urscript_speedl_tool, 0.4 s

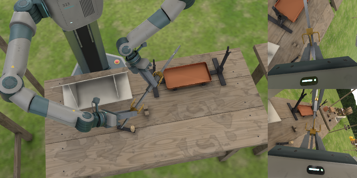R -73 1203 461, 74 56 36, 67 -59 -46, 23. L 32 1202 616, 49 80 -33, 67 -59 -45, 18. Base. Camera 1492, -5 90 44, 100 5 0

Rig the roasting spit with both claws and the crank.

speedl(in_tool([0.124, -0.001, 0.131, 0.00, 0.00, 0.00]), a=5) # right
rq_move(253) # right
speedl(in_tool([0.000, 0.001, 0.001, 0.00, 0.00, 0.00]), a=5) # left
rq_move(255) # left
set_base([0.000, 0.000, 0.000])
